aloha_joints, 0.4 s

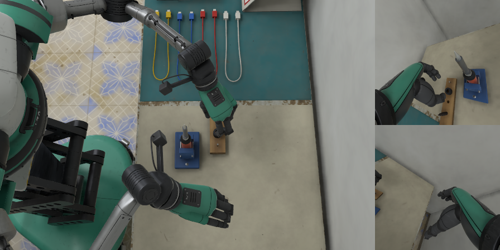R joints 90 50 -58 108 -117 94 -131, 541 -181 276, 0 0 -100, 100 0 0, 96, tips 15 -12 123, 21 106 124, 4 106 125, -13 107 122, -28 104 102. L joints 63 38 -50 98 67 -72 -2, 554 82 114, 0 -1 -100, -66 75 -1, 42, tips 15 -18 124, 24 -75 125, 6 -76 125, -10 -40 65, -21 -39 59. Torso joints 239. Camera 578 -421 1347, -7 37 -93, 99 10 -4
[1.105, 0.659, -0.873, 1.711, 1.165, -1.250, -0.040, 0.44, 0.015, -0.018, 0.124, 0.024, -0.075, 0.125, 0.006, -0.076, 0.125, -0.010, -0.040, 0.065, -0.021, -0.039, 0.059, 1.570, 0.870, -1.011, 1.889, -2.042, 1.641, -2.278, 1.00, 0.015, -0.012, 0.123, 0.021, 0.106, 0.124, 0.004, 0.106, 0.125, -0.013, 0.107, 0.122, -0.028, 0.104, 0.102, 0.239]

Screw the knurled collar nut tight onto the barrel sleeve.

[1.087, 0.654, -0.884, 1.679, 1.137, -1.221, -0.043, 0.46, 0.015, -0.017, 0.124, 0.024, -0.076, 0.125, 0.006, -0.076, 0.125, -0.011, -0.040, 0.066, -0.021, -0.039, 0.059, 1.570, 0.870, -1.011, 1.889, -2.042, 1.641, -2.278, 1.00, 0.015, -0.012, 0.123, 0.021, 0.106, 0.124, 0.004, 0.106, 0.125, -0.013, 0.107, 0.122, -0.028, 0.104, 0.102, 0.239]
